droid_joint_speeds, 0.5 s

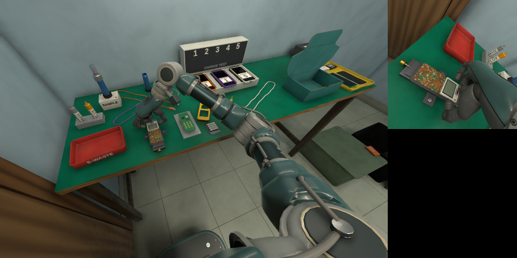R joints 60 28 -47 89 86 -87 -41, 542 -10 19, 0 0 -100, -1 100 0, 30, tips 16 15 107, 16 78 107, 6 43 74, -10 40 66, -21 39 60. Torso joints 536. Camera 126 -30 453, 60 -23 -76, -35 -94 0

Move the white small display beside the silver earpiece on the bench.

[0.00, 0.00, 0.00, 0.00, 0.00, 0.00, 0.00, 0.78, 0.001, 0.003, -0.001, 0.001, -0.008, 0.000, 0.000, 0.000, 0.000, 0.000, 0.000, 0.000, 0.000, 0.000, 0.000, 0.000]
